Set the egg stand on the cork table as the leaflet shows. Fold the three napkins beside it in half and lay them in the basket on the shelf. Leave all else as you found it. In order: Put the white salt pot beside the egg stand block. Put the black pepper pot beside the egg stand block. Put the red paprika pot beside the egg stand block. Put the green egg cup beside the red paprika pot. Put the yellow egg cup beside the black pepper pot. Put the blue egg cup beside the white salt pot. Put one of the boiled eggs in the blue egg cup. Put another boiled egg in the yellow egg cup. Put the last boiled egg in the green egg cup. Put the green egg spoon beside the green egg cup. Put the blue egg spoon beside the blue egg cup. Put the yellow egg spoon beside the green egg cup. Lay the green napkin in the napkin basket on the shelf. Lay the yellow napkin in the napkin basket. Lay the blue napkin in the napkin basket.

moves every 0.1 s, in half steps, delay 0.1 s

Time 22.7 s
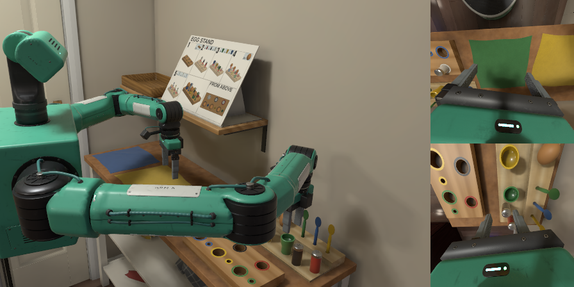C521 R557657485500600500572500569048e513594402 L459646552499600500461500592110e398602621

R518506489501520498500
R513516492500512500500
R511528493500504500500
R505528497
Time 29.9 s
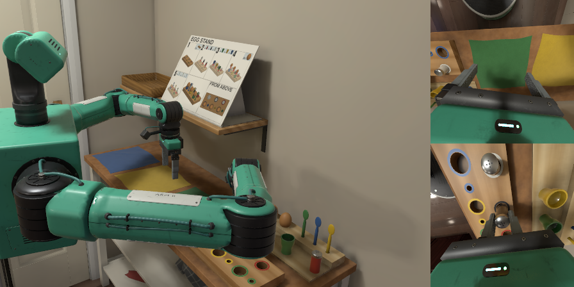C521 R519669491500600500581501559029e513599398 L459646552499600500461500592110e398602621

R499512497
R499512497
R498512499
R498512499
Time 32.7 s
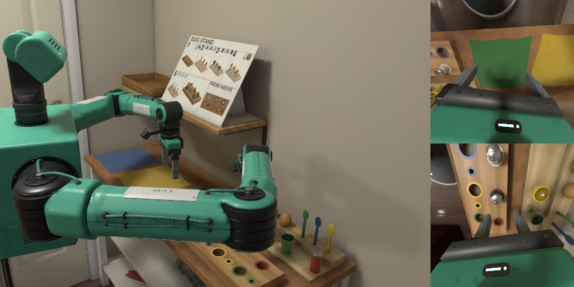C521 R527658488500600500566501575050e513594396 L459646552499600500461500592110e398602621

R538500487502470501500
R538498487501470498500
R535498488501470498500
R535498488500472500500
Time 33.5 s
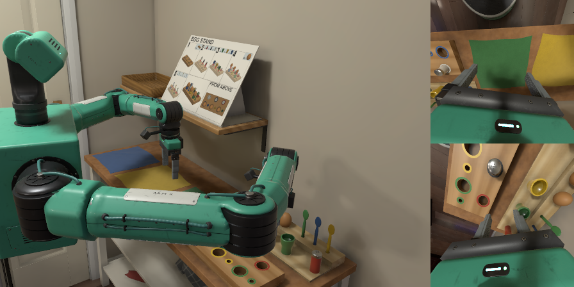C521 R544658483500600500526500597050e512595395 L459646552499600500461500592110e398602621

R537498489500470500500
R537498489501470498500
R535498488501472498500
R536498486500472500500
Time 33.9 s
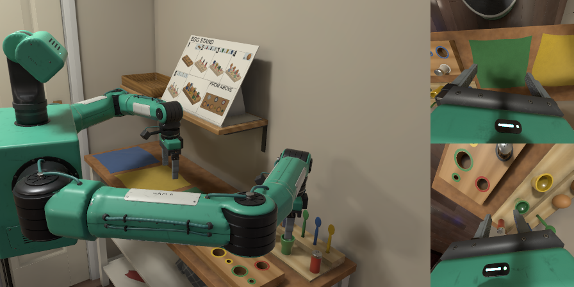C521 R553658481500600500503500600050e513596396 L459646552499600500461500592110e398602621

R536498486500470500500
R535498488501470498500
R535498488501470498500
R537498489500470500500
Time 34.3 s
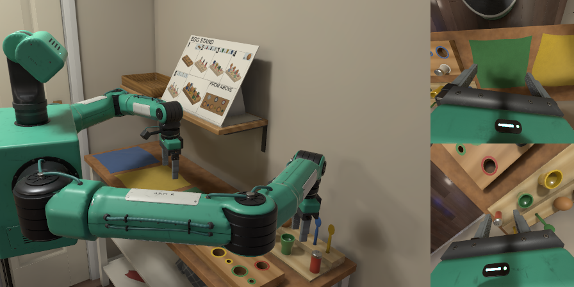C521 R561658478500600500480500598050e513597397 L459646552499600500461500592110e398602621

R537498489500470500500
R535498488501472498500
R531500489501472498500
R526504489501474498500
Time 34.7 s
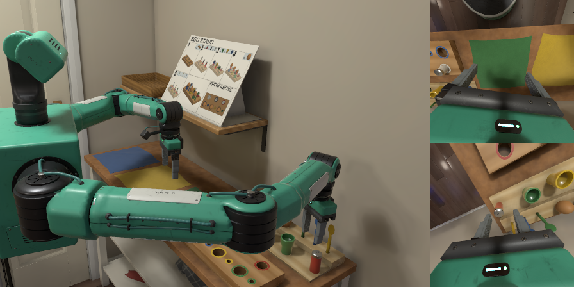C521 R570658476500600500459500591050e513597400 L459646552499600500461500592110e398602621

R519514491500482500500
R514524494500490500500
R508536496
R503544499e499520510
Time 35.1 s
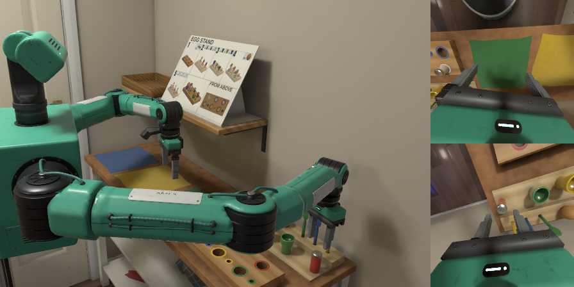C521 R574662474500600500448499585050e513599403 L459646552499600500461500592110e398602621

R498544499e500516513
R498536499
R498534499
R498534499
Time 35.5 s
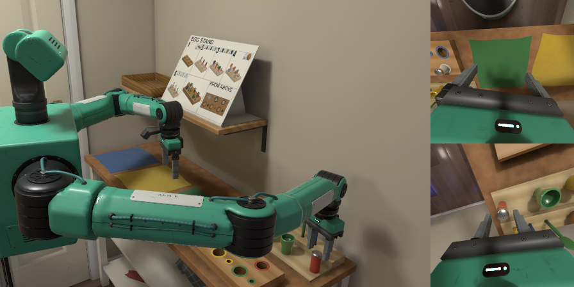C521 R574671474500600500448500585050e513603404 L459646552499600500461500592110e398601621

R498528499
R499522497
R499510497
R496500499
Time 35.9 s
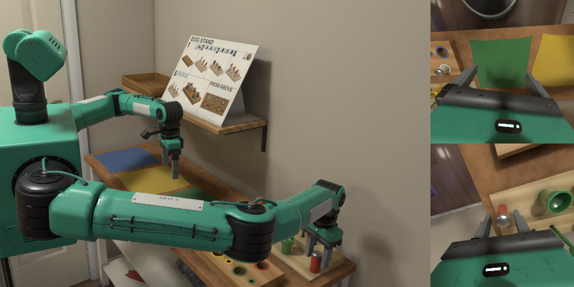C521 R575678474500600500448500585050e513606404 L459646552499600500461500592110e397602621

hold
hold
hold
R498498499500500500496
R497498501500498500493
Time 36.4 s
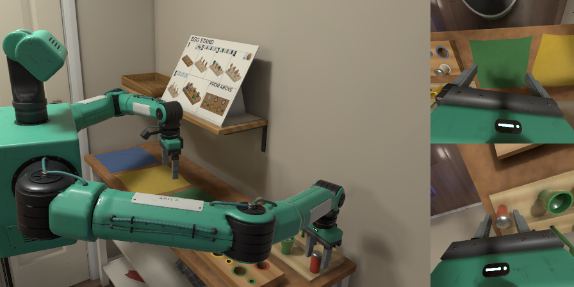C521 R574678474500600500448500585050e513606404 L459646552499600500461500592110e397602621

R496498501500498500493
R496498499500500500493
R498498499500500500493
R498498499500500500493
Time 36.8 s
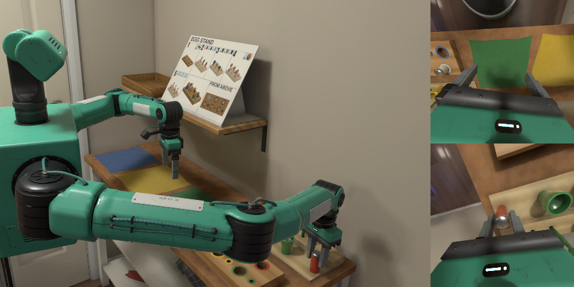C521 R574678475500600500447500585032e513606404 L459646552499600500461500592110e397602621

R498498499501500498493
hold
R499498497500500500493
hold
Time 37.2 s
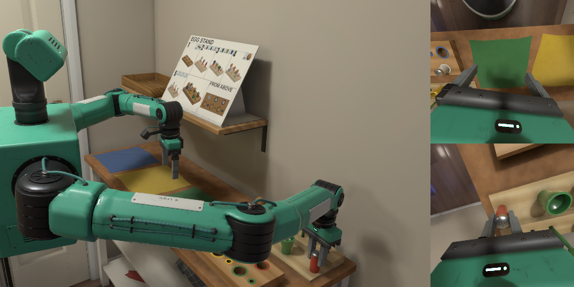C521 R574678475500600500447500585029e513606404 L459646552499600500461500592110e397602621

R498498499
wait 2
R498486499
R498470499
R498454499
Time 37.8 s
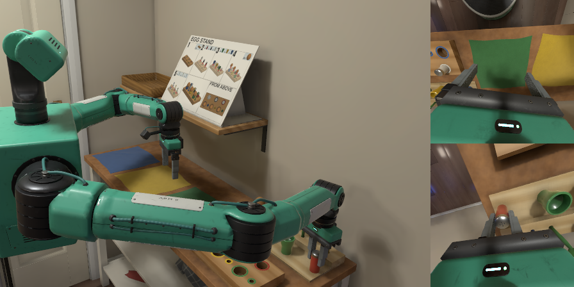C521 R574677475500600500447500585029e513606404 L459646552499600500461500592110e397602621

R494444498
R480444498
R463448497
R440464492500496500500
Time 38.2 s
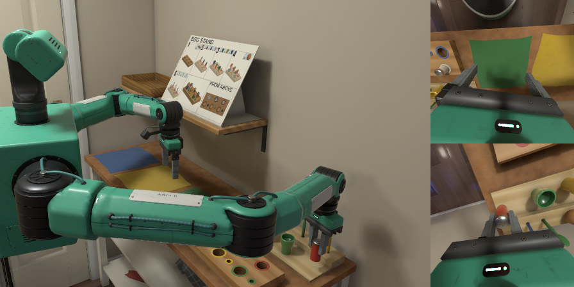C521 R573666475500600500447500585029e513601402 L459646552499600500461500592110e397602621

R421480490500494500500
R409494488499494502500
R405498489499494502500
R411500491
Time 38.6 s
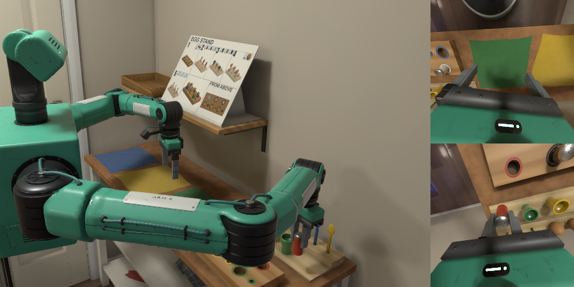C521 R557661473501600500445500583029e512598390 L459646552499600500461500592110e397602621

R421500492500496500500e492494472
R437502495499494502500
R451506495499496502500
R466516496
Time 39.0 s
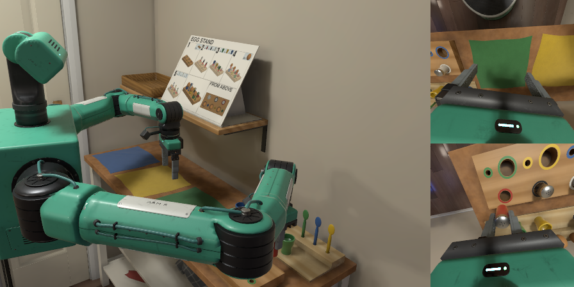C521 R540662471501600500441500581029e510597383 L459646552499600500461500592110e398602621

R478524497
R488526498
R494522498
R498512499
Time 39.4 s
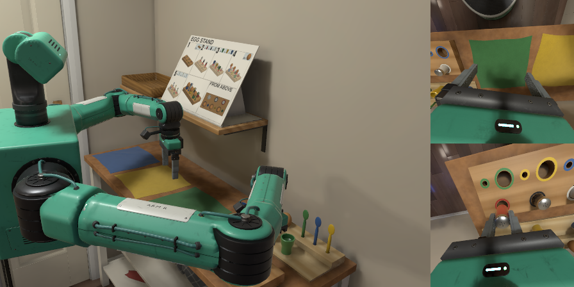C521 R534666470500600500441500581029e509599381 L459646552499600500461500592110e398602621

hold
hold
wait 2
R496502499
R494508498
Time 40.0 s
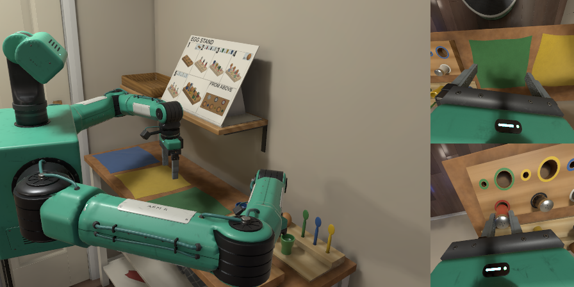C521 R534668470500600500441500581029e509600381 L459646552499600500461500592110e398602621

R494512498
R498514499
R498514499
R498514499
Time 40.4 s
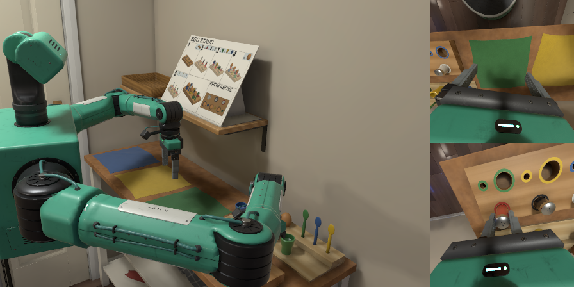C521 R534671470500600500441500581029e509601381 L459646552499600500461500592110e398602621

R498512499
R498512499
R498514499
R498512499
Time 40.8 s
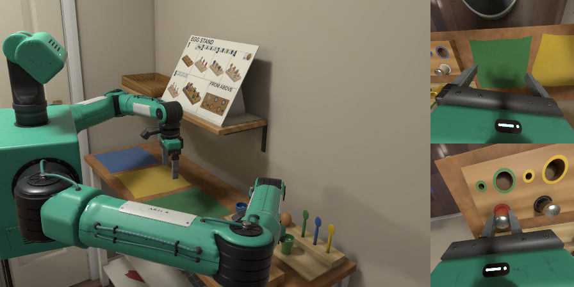C521 R534674470500600500441500581029e509603381 L459646552499600500461500592110e398602621

R498506499
hold
hold
hold
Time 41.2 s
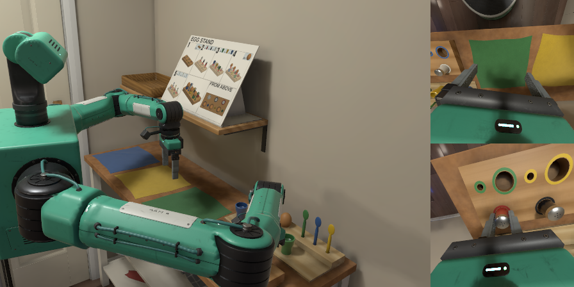C521 R534677470500600500441500581029e509604382 L459646552499600500461500592110e398602621

R500498500500500500535
hold
R498498499
hold
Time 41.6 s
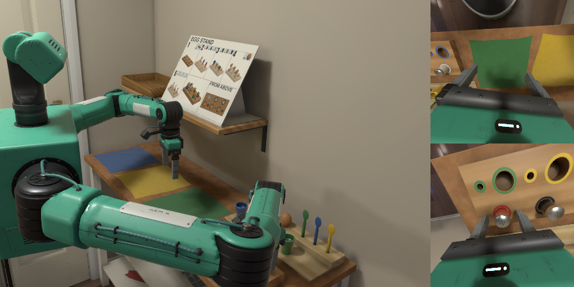C521 R534677470500600500441500581064e509604382 L459646552499600500461500592110e398602621

hold
hold
R498488499
R498474499
R498460499
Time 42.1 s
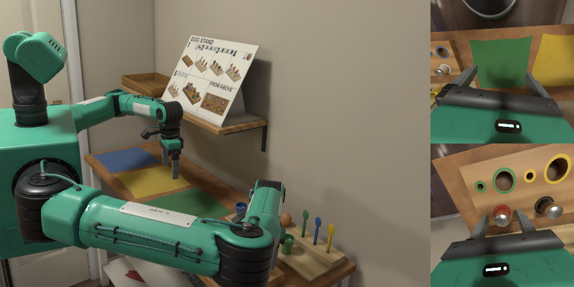C521 R534675470500600500441500581064e509603382 L459646552499600500461500592110e398602621

R496450499
R498444499
R505442504e502474507
R519452521e508476528
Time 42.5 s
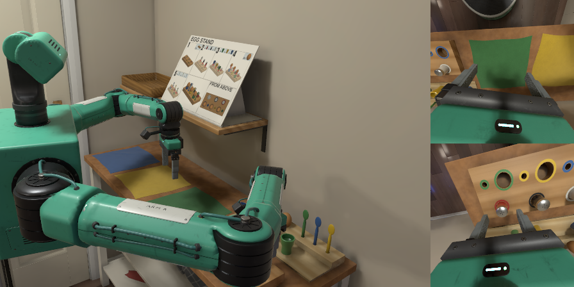C521 R534664471500600500441500581064e509599381 L459646552499600500461500592110e398602621

R532466537e513486546
R544486554e516498564
R552498560501498498500e517502579
R556502563
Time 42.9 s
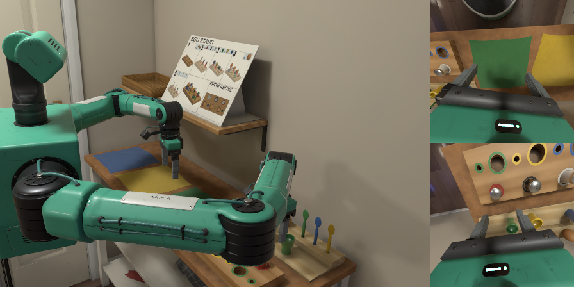C521 R542659480500600500441500581064e511596390 L459646552499600500461500592110e398602621

R554502561
R547508552
R536516540
R523530526
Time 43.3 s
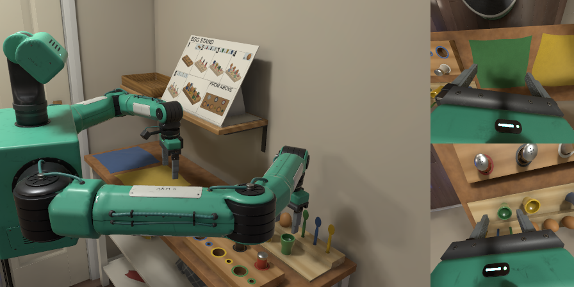C521 R554660493500600500440500580064e514597406 L459646552499600500461500592110e398602621

R513540512
R505544504
R501542498
R498536499
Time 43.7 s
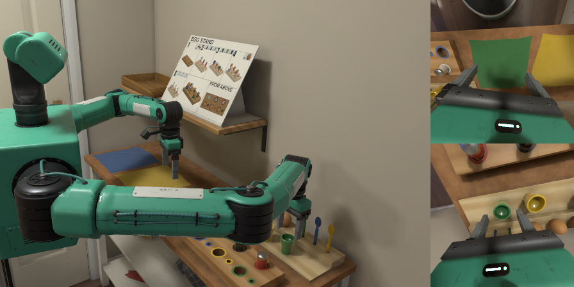C521 R557669496501600500440501580064e514601412 L459646552499600500461500592110e398602621

R498532499
R499526497
R501518498
R498510499
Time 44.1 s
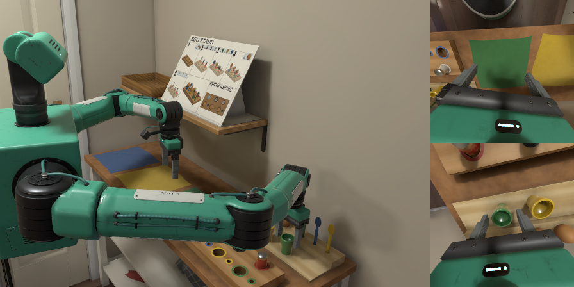C521 R557676496501600500440500580064e514605413 L459646552499600500461500592110e398602621

hold
hold
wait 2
R499498497500500500496
hold
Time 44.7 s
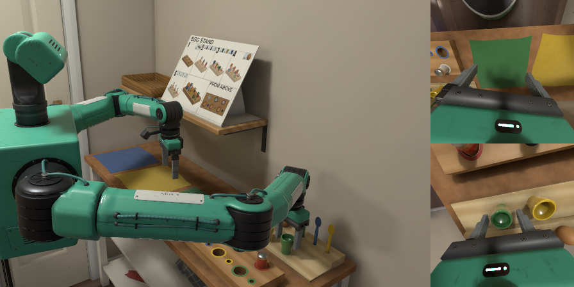C521 R557677496501600500440500580064e514606413 L459646552499600500461500592110e398602621

hold
R499498497
R499498497500500500493
hold
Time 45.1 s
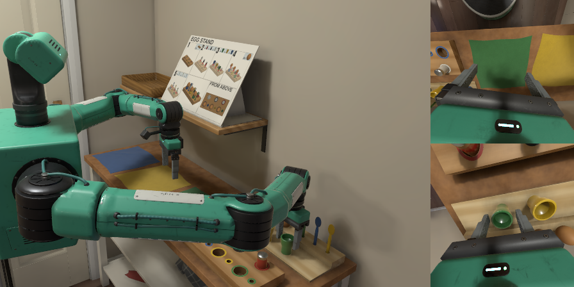C521 R557677495501600500440501580053e514606413 L459646552499600500461500592110e398602621

R498498499500500500493
hold
R498498499500500500493
hold
